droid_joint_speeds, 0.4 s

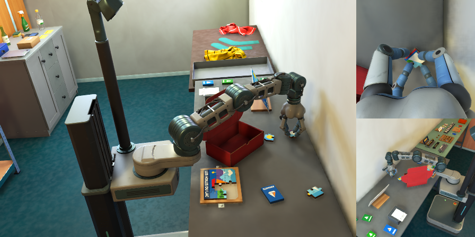R joints 4 -25 64 35 -1 80 87, 730 187 37, 0 0 -100, 43 -90 0, 47, tips 0 -33 156, 22 0 157, 0 32 155, -22 0 157. Torso joints 577. Base. Camera 222 -1209 1022, -1 86 -52, 99 -5 -11

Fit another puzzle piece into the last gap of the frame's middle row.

[0.95, -1.08, -0.68, 0.92, 0.05, -0.25, -0.34, 0.71, 0.000, 0.000, 0.000, 0.000, 0.000, 0.000, 0.000, 0.000, 0.000, 0.000, 0.000, 0.000, -0.001, 0.000, 0.000, 0.000]
